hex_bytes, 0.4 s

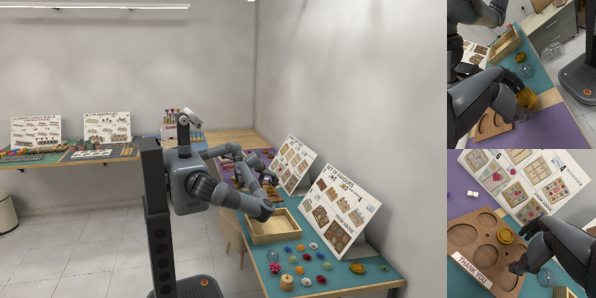R 252 794 1486, 2 100 -1, 94 -1 35, 66, tips 17 5 123, 27 88 125, 6 88 125, -13 41 67. L 88 821 1575, 0 100 0, -32 0 95, 48, tips 16 -14 123, 27 -80 125, 6 -78 125, -13 -42 56. Base. Camera 871, 0 35 94, 100 1 0

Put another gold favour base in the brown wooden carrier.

4AA6EE7297FE7F6B854A980080080080080080080080080080080080057D5B77578077FA8FDA6D800800800800800800800800800800800800800800800
